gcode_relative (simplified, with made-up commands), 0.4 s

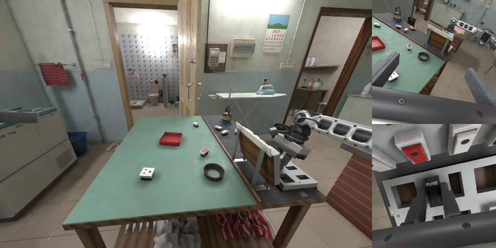R 468 -463 52, 3 26 -97, 100 -8 1, 24. L 346 216 335, 35 -91 -21, -92 -37 10, 110. Base. Camera 129 -15 409, 91 -17 -39, -18 -98 0

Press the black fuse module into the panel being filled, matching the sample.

T1 G91 G1 X0.0 Y-0.1 Z-10.1 A0.0 B0.0 C0.0 S0.0
